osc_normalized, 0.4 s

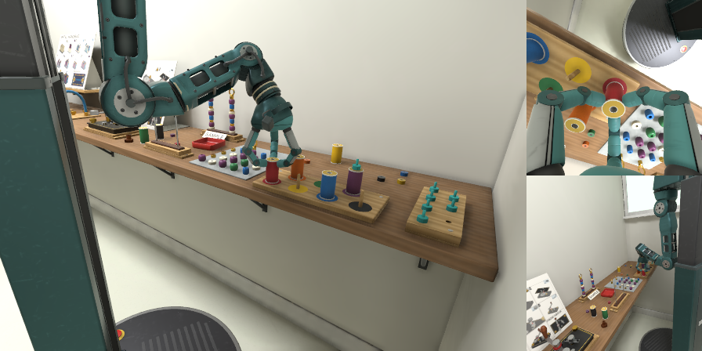R 333 -54 53, 4 -1 -100, -43 90 -2, 27, tips 0 -23 135, 19 11 136, -18 11 136. Base. Camera 12 -619 278, 43 83 -36, 89 -46 3

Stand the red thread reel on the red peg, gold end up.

[-0.001, 0.000, 0.037, 0.000, 0.000, 0.000, 0.48, 0.000, -0.048, 0.005, 0.048, 0.034, 0.009, -0.053, 0.030, 0.009, 0.000, 0.000, 0.000]
